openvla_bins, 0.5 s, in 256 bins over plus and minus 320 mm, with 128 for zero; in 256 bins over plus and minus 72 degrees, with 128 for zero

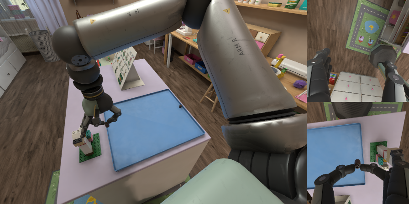R -183 83 489, -1 73 69, -93 24 -27, 9, tips 0 -15 129, 23 85 142, 0 12 131, -23 87 142. L -666 289 192, 0 73 69, 85 -36 38, 126, tips 0 76 145, 23 -74 147, 0 -74 147, -23 -74 147. Base. Head -32 43. Camera 594, 0 -72 -69

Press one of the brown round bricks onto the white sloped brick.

83 131 117 128 127 126 0 128 128 128 128 128 128 128 128 128 128 128 128 128 128 128 128 128 128 255 128 128 128 128 128 128 128 128 128 128 128 128 128 128 128 128 128
